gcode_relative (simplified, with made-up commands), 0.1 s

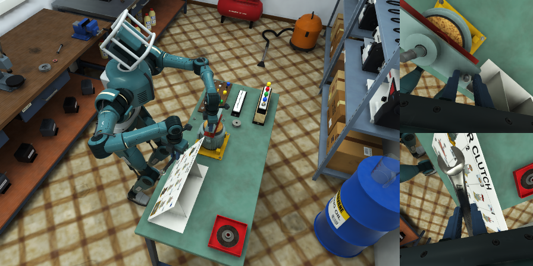R 430 -346 1101, 0 0 -100, 98 -20 0, 17. L 507 -31 998, 0 0 -100, 44 -90 -1, 26. Base. Camera 737 -1047 2150, -18 63 -76, 95 32 4

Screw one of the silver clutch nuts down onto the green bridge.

T1 G91 G1 X0.0 Y0.0 Z0.0 A0.0 B0.0 C0.0 S0.0
T2 G91 G1 X0.0 Y0.0 Z0.0 A0.0 B0.0 C0.1 S0.1
